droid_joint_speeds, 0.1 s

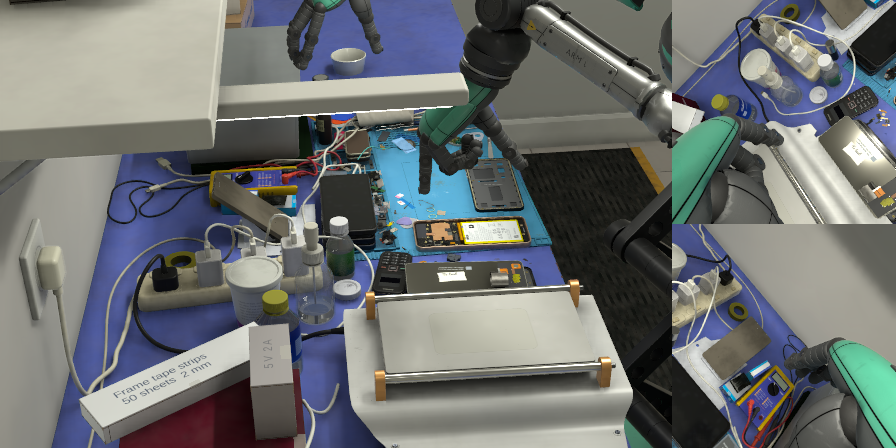R joints 10 112 -1 121 86 -48 39, 485 -347 238, 0 0 -100, 100 0 0, 96, tips 15 -12 123, 21 106 124, 4 106 125, -13 107 122, -28 104 102. L joints 92 33 -72 106 75 -91 46, 466 30 220, -29 11 -95, -86 40 31, 68, tips 15 12 123, 21 -106 124, 6 -36 68, -8 -27 70, -18 -27 73. Torso joints 218. Camera 1012 1071 865, -29 -81 -52, -93 36 -4

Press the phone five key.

[0.00, 0.00, 0.00, 0.00, 0.00, 0.00, 0.00, 0.00, 0.000, 0.000, 0.000, 0.000, 0.000, 0.000, 0.000, 0.000, 0.000, 0.000, 0.000, 0.000, 0.000, 0.000, 0.000, -0.06, -0.30, -0.03, -0.61, 0.33, -0.06, -0.81, 0.28, 0.000, 0.000, 0.000, 0.000, 0.000, 0.000, 0.000, -0.019, -0.014, 0.008, -0.006, -0.015, -0.001, -0.004, -0.016, 0.000]
